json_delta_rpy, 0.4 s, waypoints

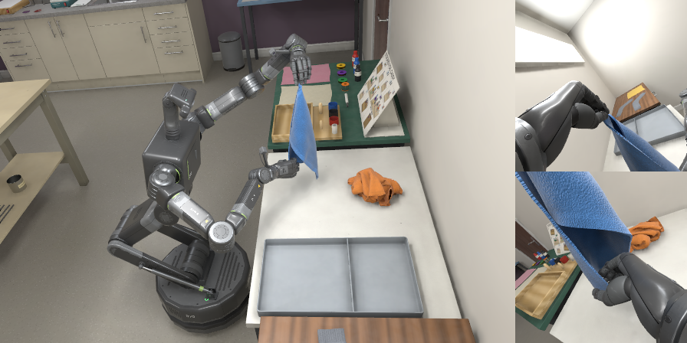R 523 87 146, -8 90 -42, 100 9 1, 14, tips 15 32 125, 21 62 126, 4 59 126, -12 64 121, -28 63 109. L 589 113 514, 13 -69 -71, -13 70 -71, 0, tips 16 -43 124, 22 -49 125, 3 -52 126, -12 -47 122, -27 -49 109. Base. Camera 801 -1432 1305, -21 76 -61, 98 17 -13

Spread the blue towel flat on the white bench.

{"right": {"grip": 0.00, "thumb": {"thumb_x": 0.1, "thumb_y": 9.4, "thumb_z": -0.9}, "index": {"index_x": 0.0, "index_y": -9.6, "index_z": -0.9}, "middle": {"middle_x": 0.0, "middle_y": -9.7, "middle_z": -0.9}, "ring": {"ring_x": 0.0, "ring_y": -8.1, "ring_z": 0.0}, "little": {"little_x": 0.4, "little_y": -7.2, "little_z": 0.0}}, "left": {"position": {"x": 0.1, "y": -0.2, "z": 0.1}, "thumb": {"thumb_x": 3.5, "thumb_y": -33.5, "thumb_z": -18.8}, "index": {"index_x": -3.3, "index_y": 19.2, "index_z": -9.3}, "middle": {"middle_x": 2.7, "middle_y": 12.0, "middle_z": -5.6}, "ring": {"ring_x": 0.0, "ring_y": 0.1, "ring_z": 0.0}, "little": {"little_x": 0.1, "little_y": 0.0, "little_z": 0.0}}, "base": {"forward": -0.5, "left": -0.5, "turn_left": 0.0}}
